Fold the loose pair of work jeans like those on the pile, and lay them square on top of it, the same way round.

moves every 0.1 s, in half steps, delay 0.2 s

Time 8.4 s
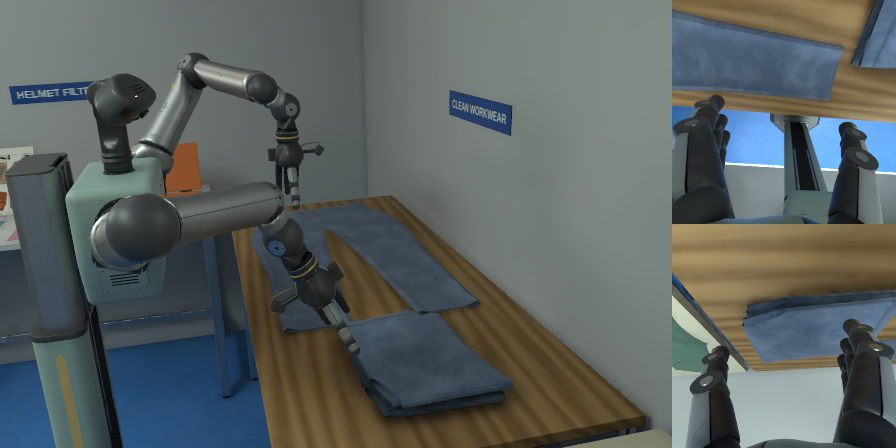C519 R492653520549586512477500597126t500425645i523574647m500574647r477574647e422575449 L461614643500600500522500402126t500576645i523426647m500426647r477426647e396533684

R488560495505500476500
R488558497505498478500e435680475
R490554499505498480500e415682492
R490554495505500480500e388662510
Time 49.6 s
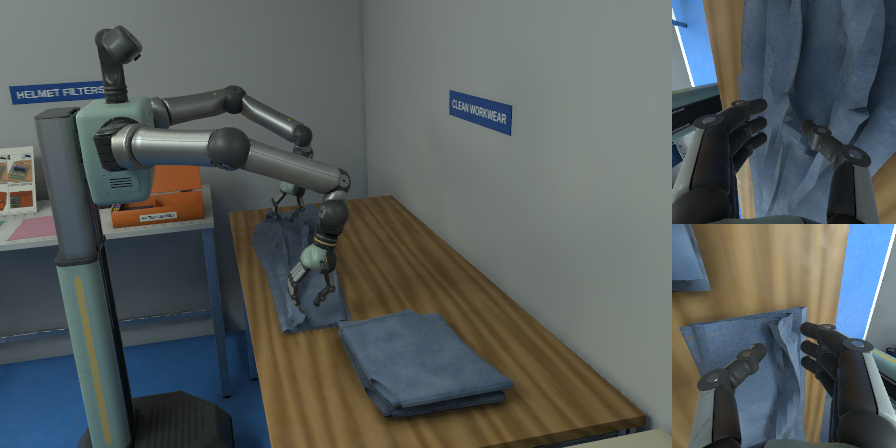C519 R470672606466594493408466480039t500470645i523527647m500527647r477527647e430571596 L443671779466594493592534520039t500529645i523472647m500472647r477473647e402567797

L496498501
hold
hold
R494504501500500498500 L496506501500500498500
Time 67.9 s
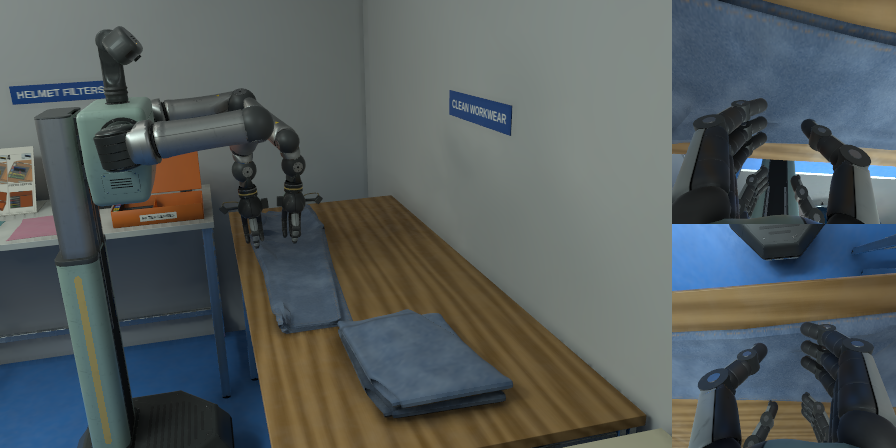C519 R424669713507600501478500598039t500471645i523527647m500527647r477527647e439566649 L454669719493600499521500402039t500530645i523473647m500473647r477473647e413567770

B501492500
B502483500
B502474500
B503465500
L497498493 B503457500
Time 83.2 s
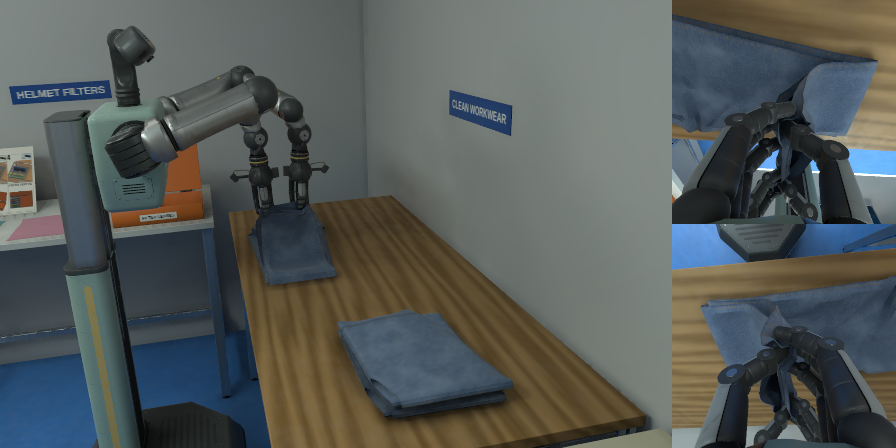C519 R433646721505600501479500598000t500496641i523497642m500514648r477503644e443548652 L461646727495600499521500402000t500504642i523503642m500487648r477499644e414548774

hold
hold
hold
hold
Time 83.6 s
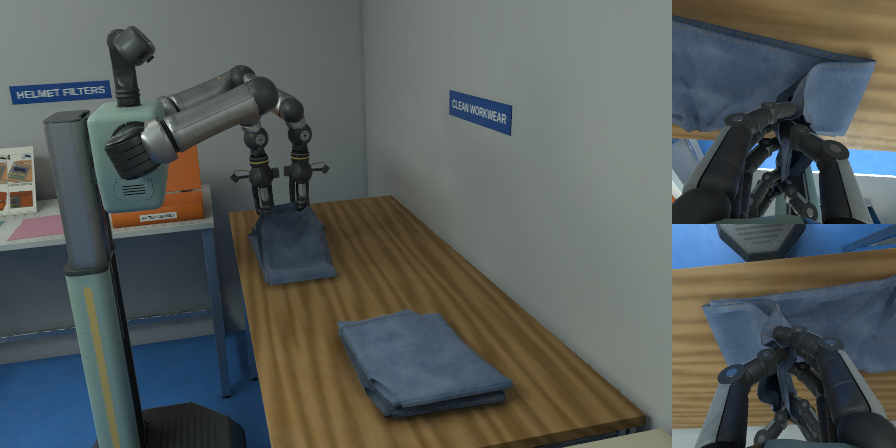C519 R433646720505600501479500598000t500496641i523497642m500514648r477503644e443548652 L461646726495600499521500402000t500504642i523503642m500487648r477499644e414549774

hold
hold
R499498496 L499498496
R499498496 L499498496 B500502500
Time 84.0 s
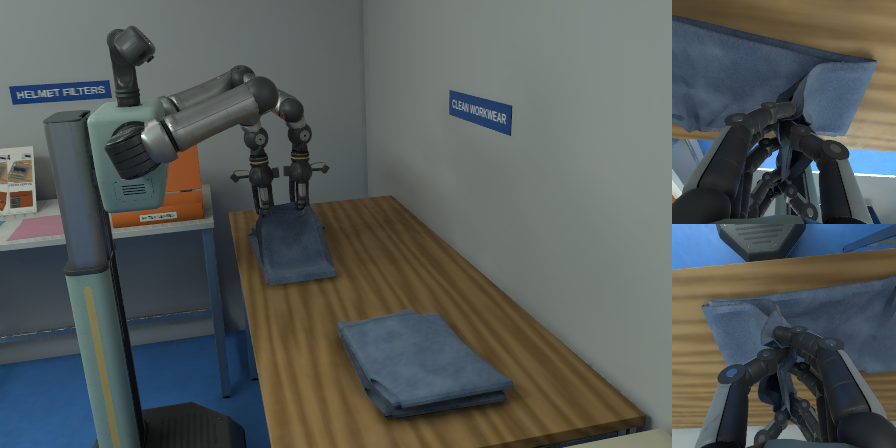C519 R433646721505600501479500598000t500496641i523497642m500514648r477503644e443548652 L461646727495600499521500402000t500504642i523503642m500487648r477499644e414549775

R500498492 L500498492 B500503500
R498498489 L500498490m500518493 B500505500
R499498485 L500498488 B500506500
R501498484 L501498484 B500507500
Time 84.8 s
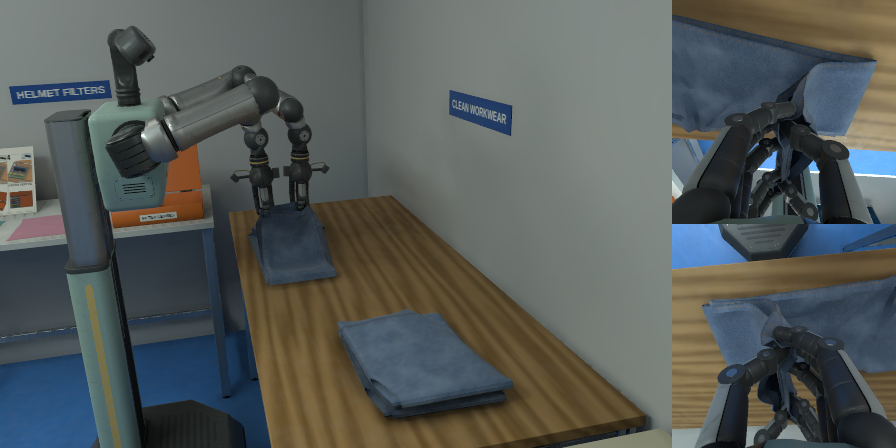C519 R433646720505600501479500598000t500496641i523497642m500514648r477502644e443548652 L461646726495600499521500402000t500504642i523503642m500487648r477499644e415549775

R503498474 L503498474 B500513500
R502498472 L504498472 B500513500
R502498470 L504498470 B500514500
R505498468 L505498468 B500515500
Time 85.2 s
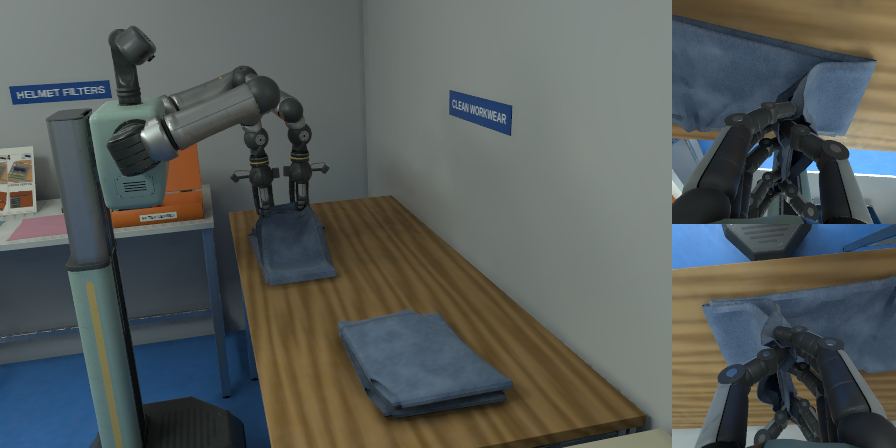C519 R433646720505600501479500598000t500496641i523497642m500514648r477502644e444548652 L461646726495600499521500402000t500504642i523503642m500487648r477499644e416549776

R505498468 L506498471 B500516499
R503498468 L506498469 B500516499
R503498468 L504498468 B500516500
R503498466e504494470 L505496464 B500516500
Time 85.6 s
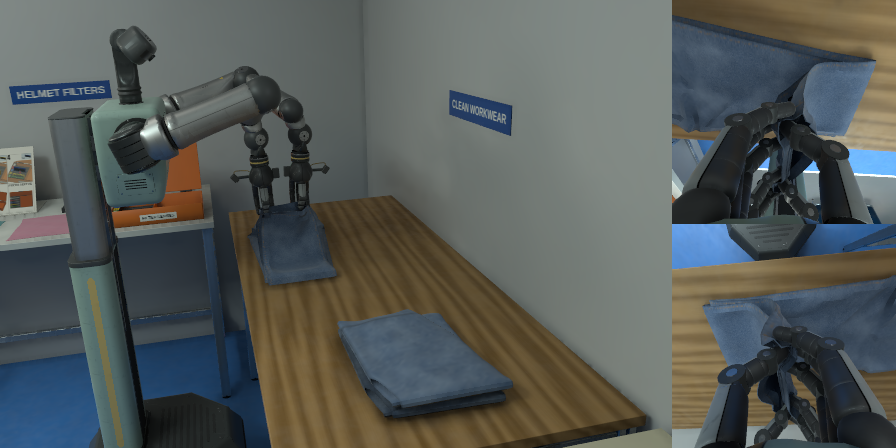C519 R433646720505600501479500598000t500496641i523497642m500514648r477502644e444548652 L461646726495600499521500402000t500504642i523503642m500487648r477499644e417550777

R505498466e502492472 L505496466 B500517500
R505498464 L505498466 B500517500
R503498466 L504498468 B500517500
R503498468 L506498469 B500516500
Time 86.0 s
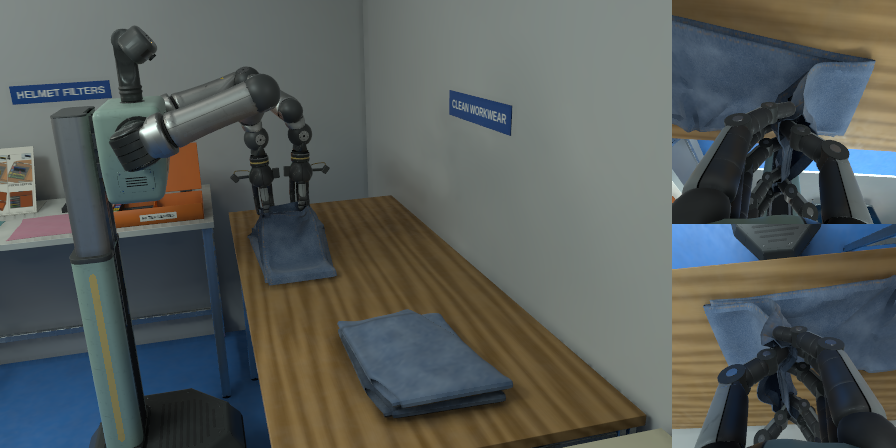C519 R433646720505600501479500598000t500496641i523497642m500514648r477502644e444547653 L461646726495600499521500402000t500504642i523503642m500487648r477499644e418550778

R503498468 L505498466 B500516500
R504498468 L504498468 B500516499
R503498468 L504498470 B500516499
R502498472 L506498473 B500514500
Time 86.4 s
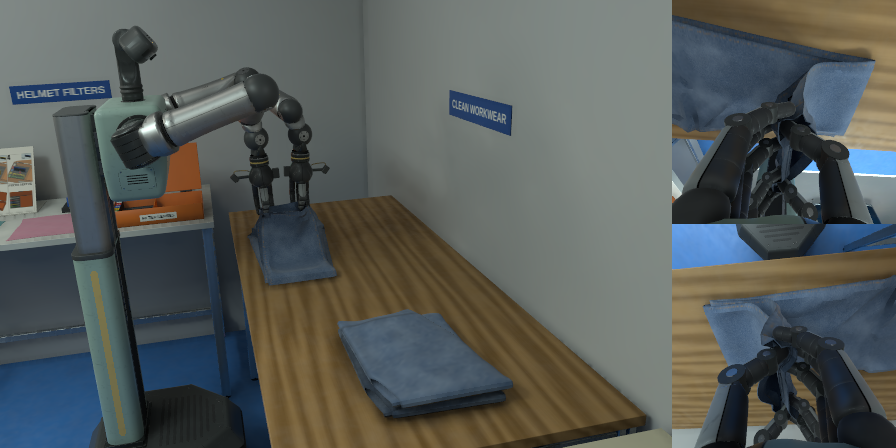C519 R433646720505600501479500598000t500496641i523497642m500514648r477502644e443547652 L461646725495600499521500402000t500504642i523503642m500487648r477499644e418551779

R501498474 L505498475 B500513500
R503498474 L503498474 B500513500
R503498476 L503498476 B500512500
R500498478 L504498480 B500511500
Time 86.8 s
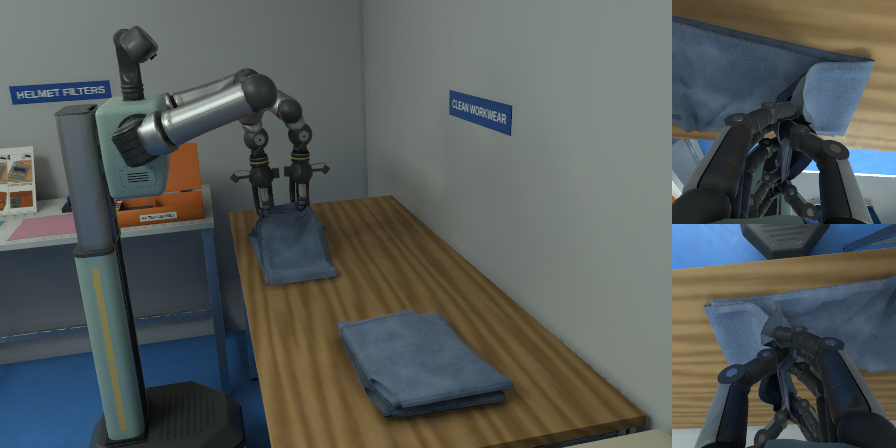C519 R433646719505600501479500598000t500496641i523497642m500514648r477502644e442547652 L461646725495600499521500402000t500504642i523503642m500487648r477499644e418552779

R500498480 L504498482 B500510500
R500500482 L501498484 B500509500
R499500485 L501498486 B500508500
R498498487 L502498488 B500507500
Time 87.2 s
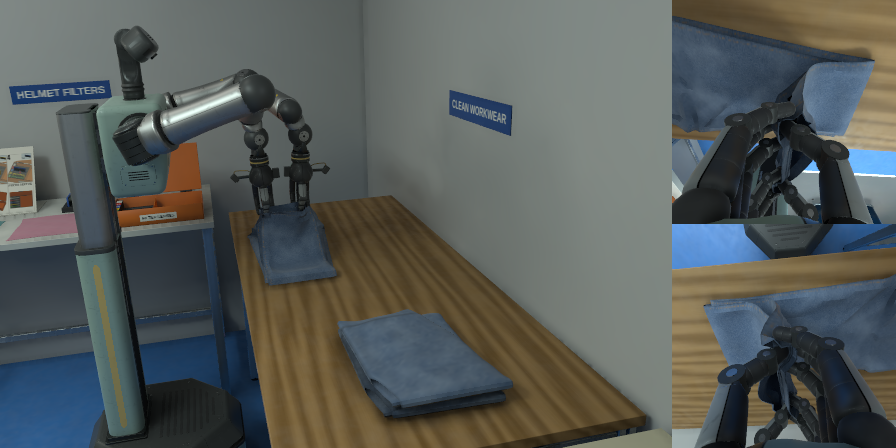C519 R433646719505600501479500598000t500496641i523497642m500514648r477502644e441547652 L461646725495600499521500402000t500504642i523503642m500487648r477499644e418552779

R498498489 L502498490 B500505500
R497498493 L499496496 B500503500
R497498495 L498496498 B500502500
hold
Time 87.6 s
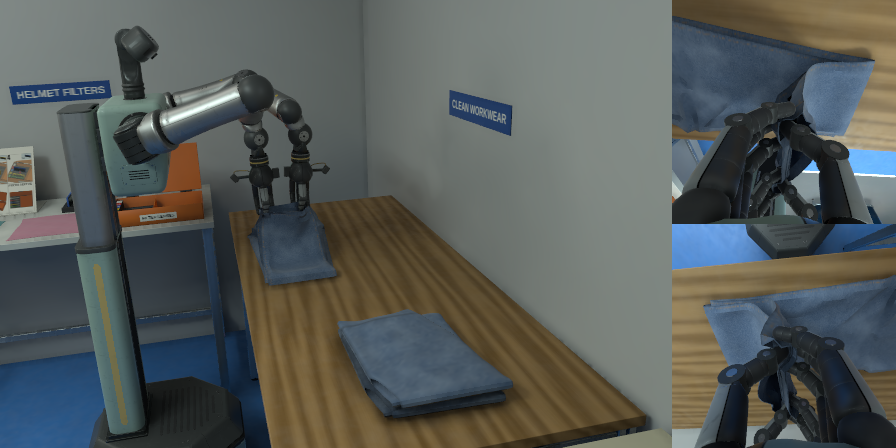C519 R433646719505600501479500598000t500496641i523497642m500514648r477502644e440547651 L461646725495600499521500402000t500504642i523503642m500487648r477499644e417553779

hold
R498498502 L498498502
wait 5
R496500501 L498500502
R495508505496500499500e502498521 L496508507496500499500
R494516511492500498500e501494543 L495516513492500498500
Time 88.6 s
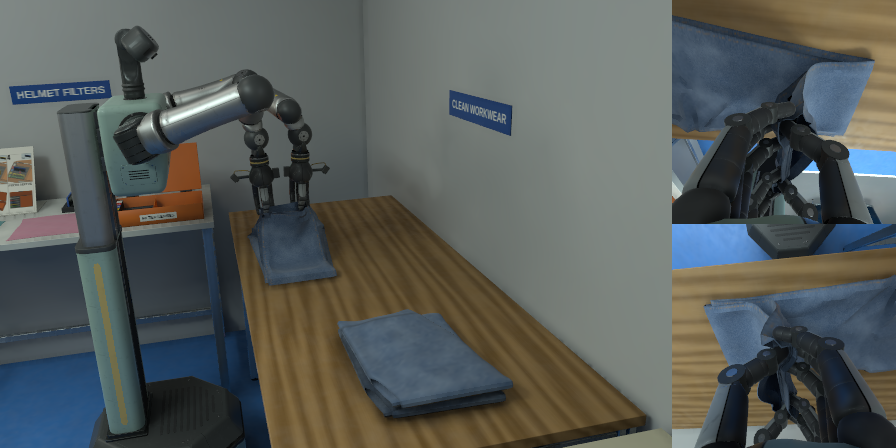C519 R434646719505600501479500598000t500496641i523497642m500514648r477502644e440547652 L461646725495600499521500402000t500504642i523503642m500487648r477499644e417552779

R494526521486500497500e500490569 L494528521486500497500
R492536527482500496500e501502586 L491536525482500496500
R492540529483500494500e498510591 L490540527480500496500
R490540527483500494500e491508592 L493540525480500496500
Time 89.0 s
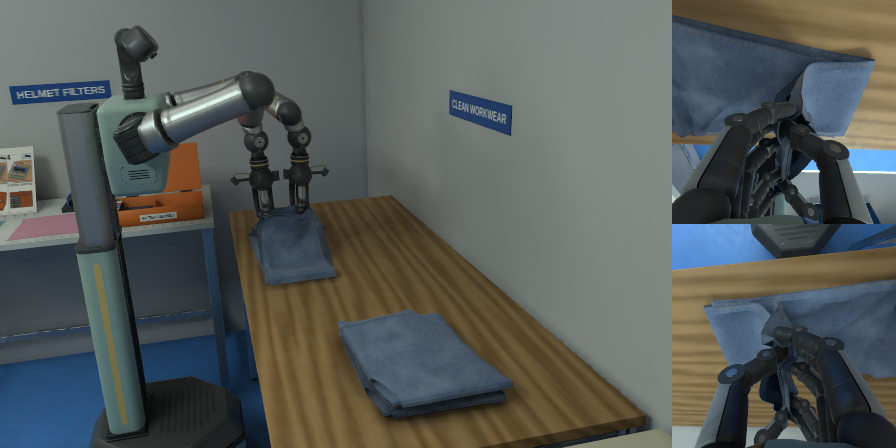C519 R433650721506600496479505598000t500496641i523497642m500514648r477502644e440546660 L461650727496600494520495402000t500504642i523503642m500487648r477499644e417555786

R491540525482500496500e484506597 L491540523480500496500
R491540523482500496500e483516593 L491540523482500496500
R491540523483500494500 L491542525482500496500r500505498
R493540523483500494500 L493542525482500496500
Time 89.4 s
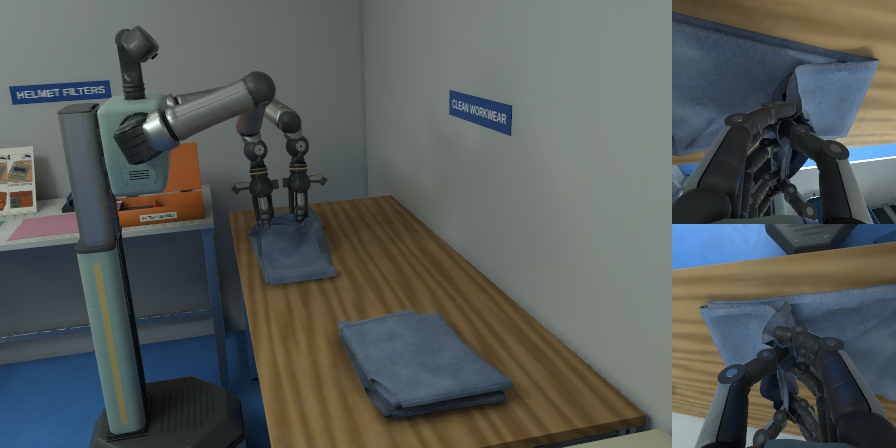C519 R432659727509598482479519596000t500496641i523497642m500514648r477502644e438547680 L460659732499598480520480404000t500504642i523503642m500487648r477499644e416563801

R493542525482500496500 L493540523480500496500
R493542523480500496500 L494540521480500496500
R493540523482500496500 L493540523480500496500
R493540523482500496500 L494540521482500496500
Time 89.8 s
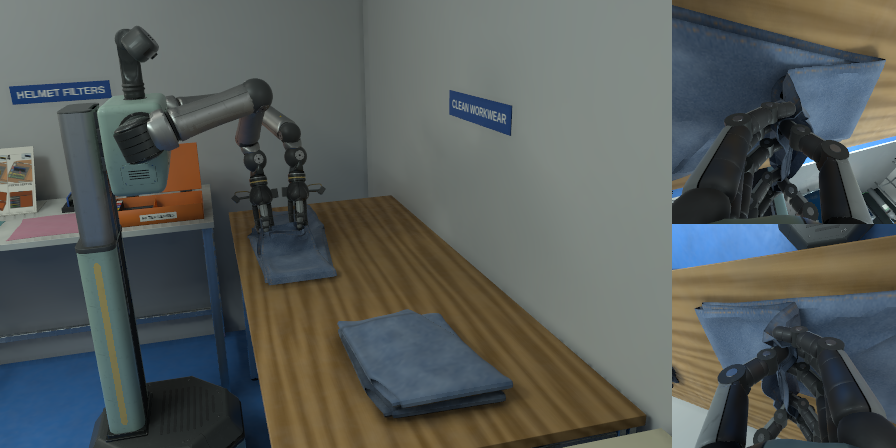C519 R431668732512594469480533592000t500496641i523497642m500514648r477502644e434554698 L458668737502594467519467407000t500504642i523503642m500487648r477500644e411571814

R493542523483500494500 L492540521482500496500
R492538521485500495500e474582548 L494540521482500496500
R494522509490500498500e494566517 L494532517484500497500
Re502530502 L496522509490500498500
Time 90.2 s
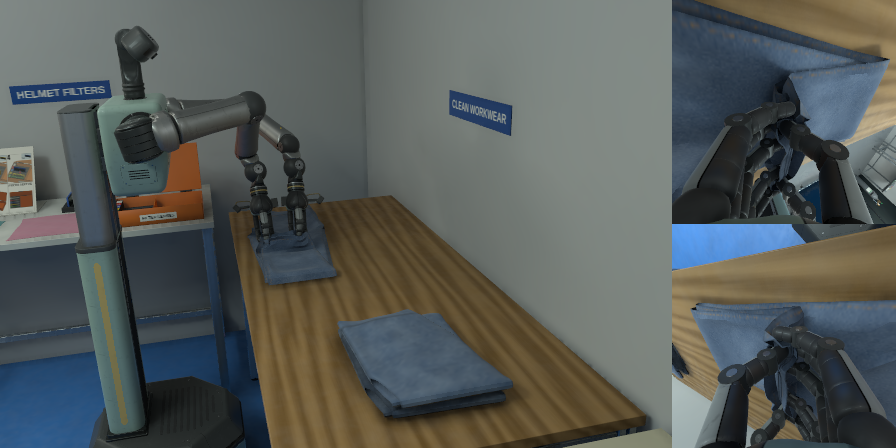C519 R430679738515588455482547586000t500496641i523497642m500514648r477501644e425570716 L457678743504588453518453414000t500504642i523503642m500487648r477500644e404583826

R499500496 L500510502494500499500
hold
hold
hold
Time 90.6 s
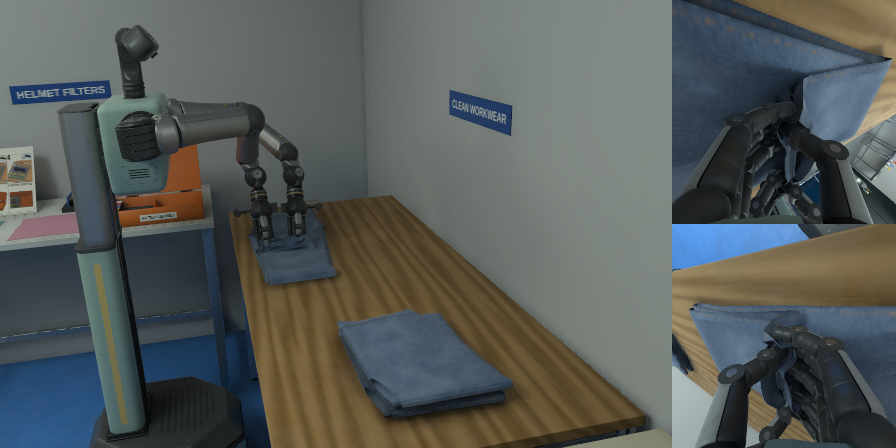C519 R429681738515587452482550585000t500496641i523497642m500514648r477501644e425574716 L457683745505585447517447417000t500504642i523503642m500487648r477501644e402585828

hold
hold
hold
R497502504504500499500 L498498502508500502500
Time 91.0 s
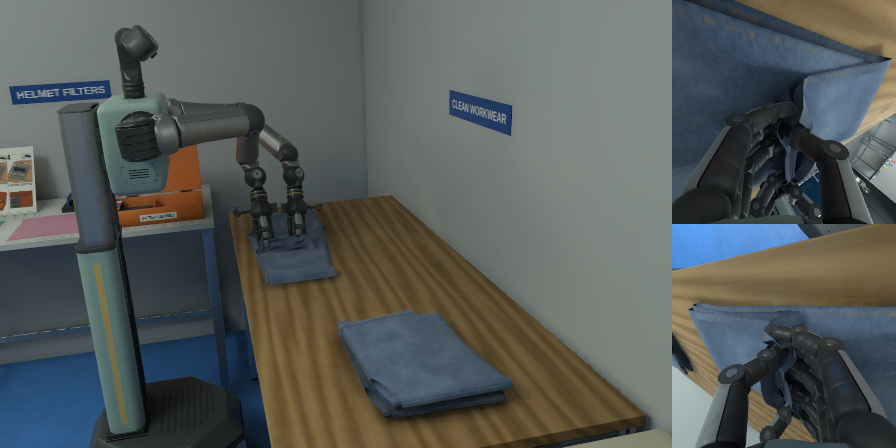C519 R429681738515587452482550585000t500496641i523497642m500514648r477501644e425574716 L457683745505584447517447417000t500504642i523503642m500487648r477501644e402585828

R496506511508500500500 L499496506514498503500
R495506513510500500500e501496496 L499494506514498501500
R494504511510500502500r500495498e498490498 L499494506514500501500
R494500509508500502500t500507497i500503502m500486495r500498499 L499496506512500502500t500491495i500497501m500514494r500500499
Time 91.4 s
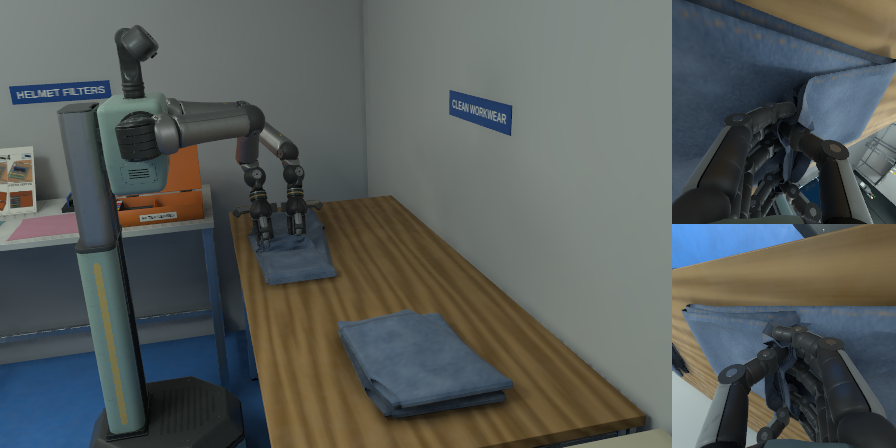C519 R429682740515588455482547587000t500496641i523497642m500514648r477501644e425574716 L456683747505588452518452414000t500504642i523503642m500487648r477501644e403584827

R497498505t500498501i500509503m500493497r500505501 L499496504508500502500t500500501i500492503m500508497r500495502
R497498504504500501500t500490504i500515505m500499499r500511503 L497498504506500501500t500510503i500485504m500501498r500487503
R497498504506500501500t500491504i500511504m500497499r500509503 L497498504504500501500t500508503i500490504m500504498r500491503
R497498504506500499500t500487504i500510503m500500499r500511502 L497498504504500501500t500512503i500490502m500501498r500488502
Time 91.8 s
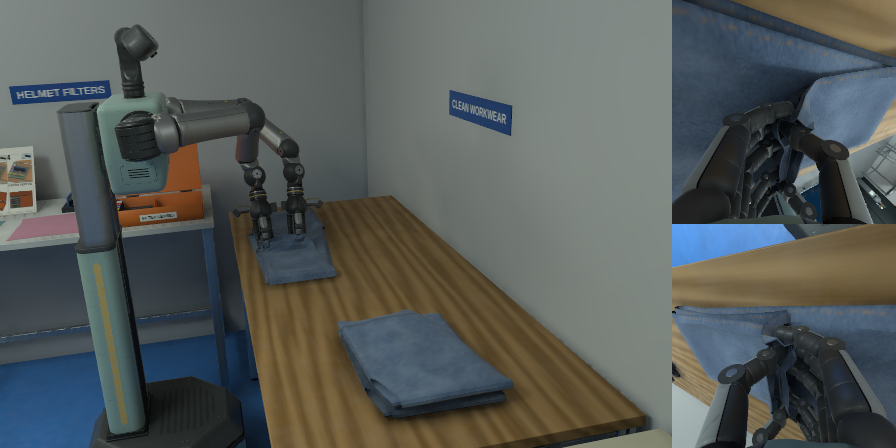C519 R428682742514590459482543589000t500495641i523502643m500514648r477504644e426572715 L456682748504591458519458411000t500504642i523499644m500487648r477498644e405581825

R498498502504500501500t500491503i500504501m500499499r500504501 L498498502506500501500t500508502i500497501m500502499r500497501
R498498502504500501500t500491501i500506500m500503499r500505500 L498498502506500501500t500510501i500495500m500497499r500495500
R498498502506500501500t500499500i500502500m500501500r500500499 L497498504506500501500t500502500i500498500m500499500r500499500
R497498504506500501500t500498499i500504500m500505500r500503500 L497498505t500503499i500495500m500495500r500496499
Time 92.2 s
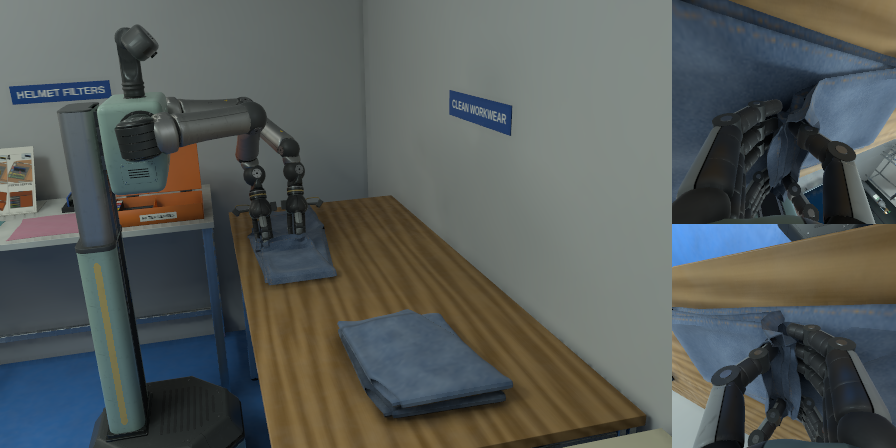C519 R428682744513592463481539590011t500484646i523512647m500512647r477514647e427571714 L456682749503592461519461410009t500515645i523489646m500488646r477487647e406580824

R499498506506500501500t500496499i500506500m500507500r500506500 L497498505504500501500t500504500i500493501m500493501r500494500
R496498509508500502500i500507500m500507500r500507500 L496498509508500502500t500505500i500492501m500492501r500493500
R496498511510500502500i500505500 L495498513512500502500i500494500m500494500
R495500515512500500500 L495498515514500503500m500497500
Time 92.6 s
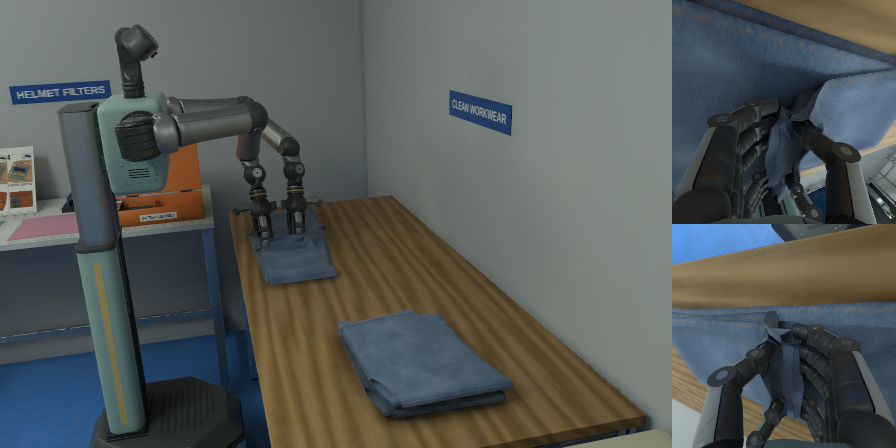C519 R428682746512594468481534592022t500480645i523519647m500519646r477519647e429571711 L456682752502594465519466408021t500520645i523482647m500482647r477482647e406579823

R494500519512500500500 L494498519514500503500
R493500523512500502500t500499500 L493500525512500500500
R492502527514500503500 L492502527512500500500
R492502527514500503500 L492500527512500502500
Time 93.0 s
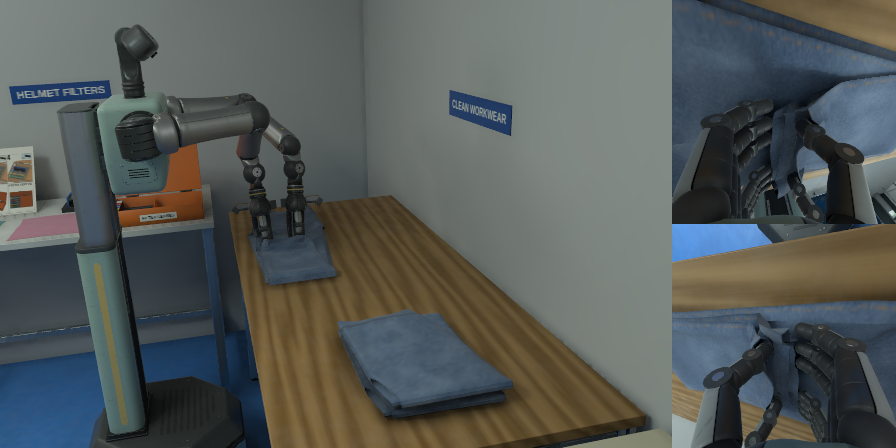C519 R427682750511596475480527594026t500478645i523521647m500521647r477521647e430571710 L455682756500596473520474406026t500522645i523479647m500479647r477479647e408577821

R493500525512500502500 L493500525514500503500
R493500523512500502500 L493500523514500503500
R494500521514500503500 L494500521512500502500
R495500515514500503500 L494500517512500502500
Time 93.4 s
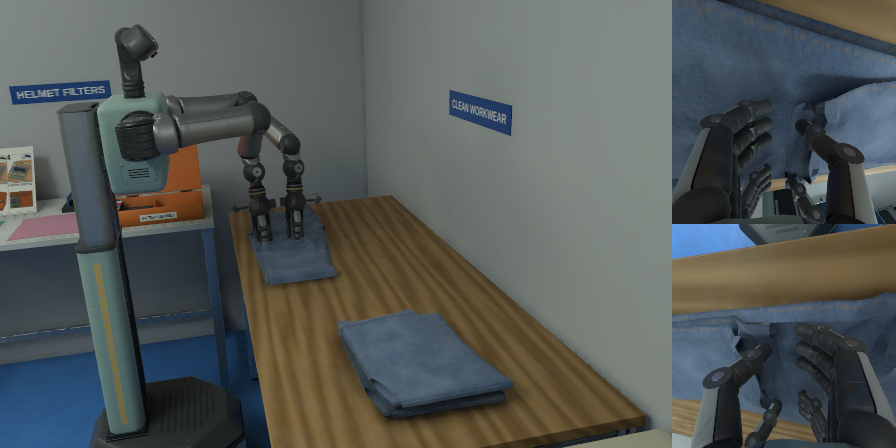C519 R425683756509598484480518596026t500477645i523521647m500521647r477521646e431572708 L453683762499598482520483404026t500523645i523479647m500479647r477479647e408575821

R496498511512500502500t500498500i500502500m500502500r500501500 L496498511512500502500t500501500i500499500m500499500r500499500
R496492507510500502500 L496492507510500502500t500502500m500498500r500498500
R497486504508500502500r500502500 L497486505508500502500t500501500m500499500r500499500
R498474502506500501500t500498500i500502500m500502500r500503500 L497474504506500501500t500503500i500497500m500497500r500497500
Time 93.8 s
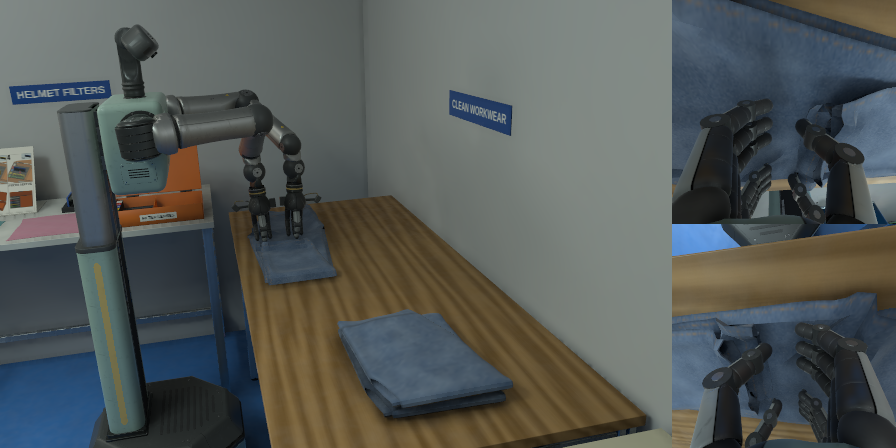C519 R425682760507600493480508598028t500476645i523522647m500522647r477522647e433572704 L453682766497600491521492402027t500523645i523478647m500478647r477478647e409572818

R498464502506500501500r500502500e505474487 L498464502506500501500t500501500i500499500m500499500r500499500
R498454502506500499500t500497500i500503500m500503500r500503500 L498454502506500501500t500504500i500496500m500496500r500497500
R498448502506500501500t500498500i500502500m500502500r500501500 L496448501508500502500t500501500i500499500m500499500r500499500
R498444500506500501500t500496500i500504500m500504500r500503500 L498442500506500501500t500504500i500496500m500496500r500496500
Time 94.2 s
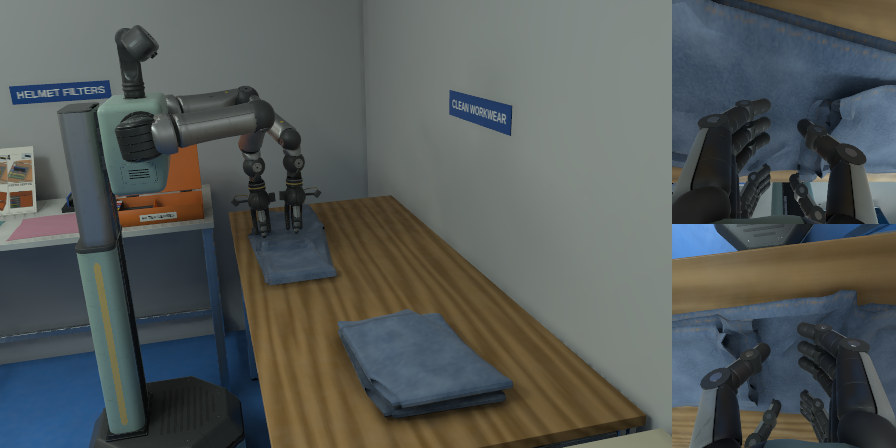C519 R424677761506600497480504598031t500475645i523524647m500524647r477524647e434569702 L452677767496600495521496402031t500525645i523476647m500477647r477476647e410569817

R498448498r500503500 L498446498506500501500
R498466498502500500500m500502500 L498466498
hold
hold
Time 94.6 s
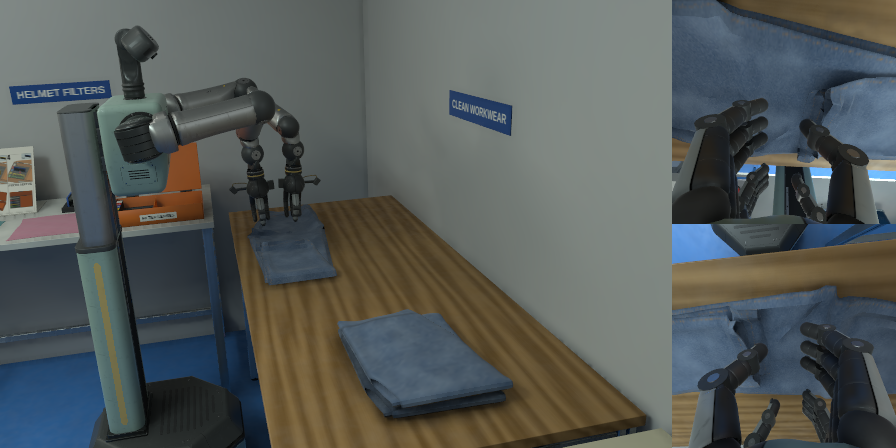C519 R424666762506600501480500598038t500471645i523527647m500527647r477527647e436562697 L452666767495600499521500402037t500528645i523473647m500473647r477473647e409562816

hold
hold
L496498497
R497498495
hold
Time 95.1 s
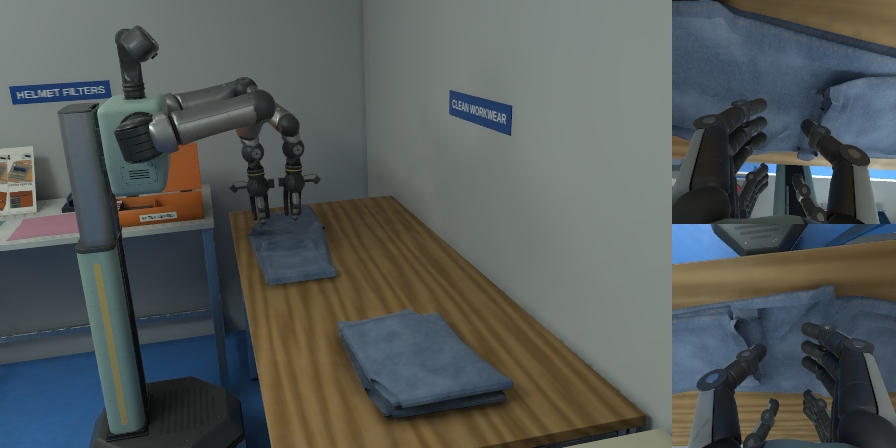C519 R424665762506600501480500598039t500470645i523528647m500528647r477528647e436561697 L452665768495600499521500402039t500529645i523472647m500472647r477472647e409562816

R499498496
hold
hold
hold
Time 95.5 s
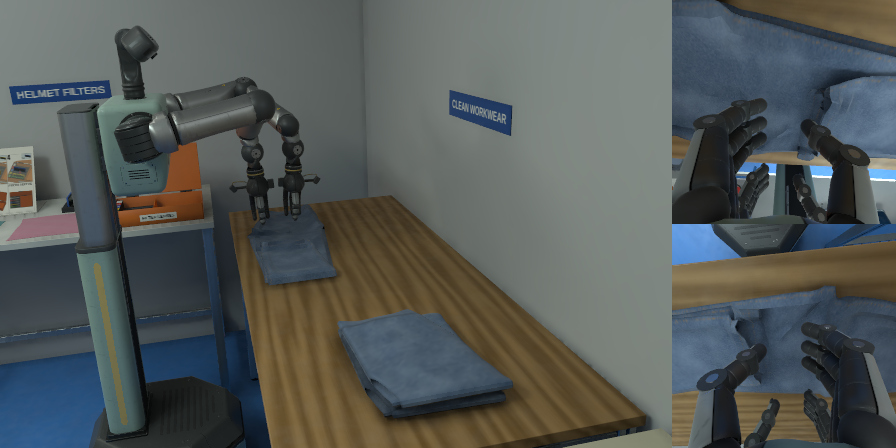C519 R424665761506600501480500598039t500470645i523528647m500528647r477528647e436561697 L452665767495600499521500402039t500529645i523472647m500472647r477472647e409562816

R499500494502500500500t500498500i500502500m500502500r500502500 L501500494t500502500i500498500m500498500r500498500
R502504488i500501500r500501500 L506502489502500500500t500501500i500499500m500499500r500499500
R506506483504500501500t500495500i500505500m500505500r500505500 L512504482504500499500t500504500i500496500m500496500r500496500
R506506479505500503500t500499500i500501500m500501500r500501500 L515506478506500499500t500501500i500499500m500499500r500500499
R505508476505500503500t500496500i500504500m500504500r500504500 L515508478t500504500i500497500m500496500r500497500
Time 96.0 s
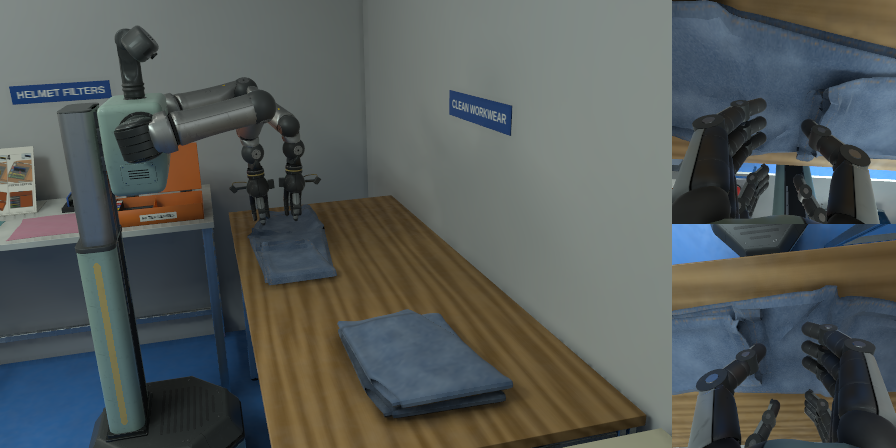C519 R425666760506600502480500598041t500470645i523529647m500529647r477529647e437561695 L453666767495600500521501402041t500530645i523471647m500471647r477471647e410562814

R505508476t500499500i500501500m500501500r500501500 L515508478504500499500t500501500i500500499m500499500r500500499
R504508478504500501500t500495500i500504500m500505500r500505500 L514508480506500499500t500504500i500496500m500496500r500496500
R506508481506500501500t500499500i500501500m500501500r500501500 L514508480t500501500i500499500m500500499r500499500
R506508479505500503500t500496500i500504500m500504500r500504500 L517508479504500499500t500504499i500496500m500496499r500496500
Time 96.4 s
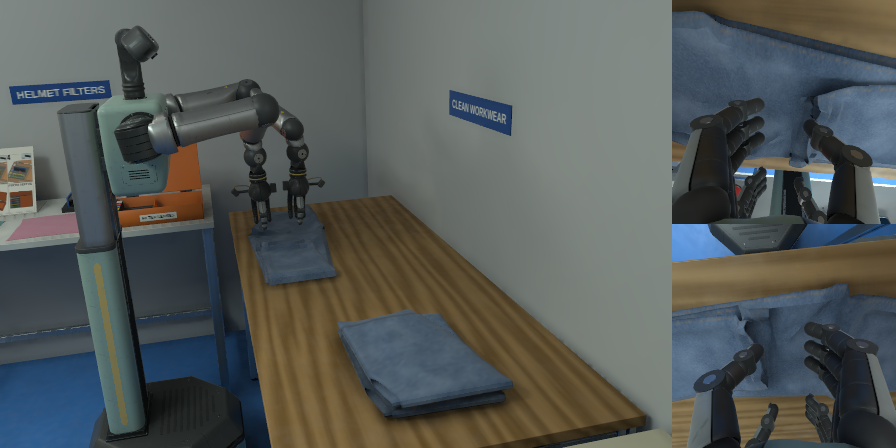C519 R426668755504600505480496598048t500467645i523532647m500532647r477532647e440563687 L457668762495600504520505402046t500532645i523469646m500469647r477470646e414564805

R506508479504500503500t500499500i500501500m500501500r500501500e508502473 L517506479504500499500t500501500i500499500m500499500r500499500
R506506483t500495500i500505500m500504500r500504500 L511504484504500501500t500505499i500496500m500496500r500496500
R502504488502500500500t500492500i500507500m500507500r500507500 L506504489t500507500i500494500m500494500r500493500
R499500494502500500500t500489500i500510500m500510500r500510500 L503502495502500498500t500510500i500490500m500491500r500490500
